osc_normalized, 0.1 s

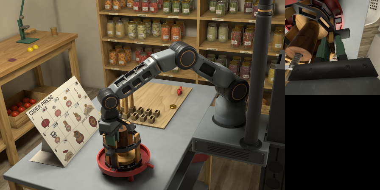R 449 410 194, 0 0 -100, 0 100 0, 18. Base. Camera -177 1420 971, 39 -81 -44, -91 -41 -5

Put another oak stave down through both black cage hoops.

[0.022, -0.050, 0.107, 0.006, 0.003, 0.035, 0.61, 0.000, 0.000, 0.000]
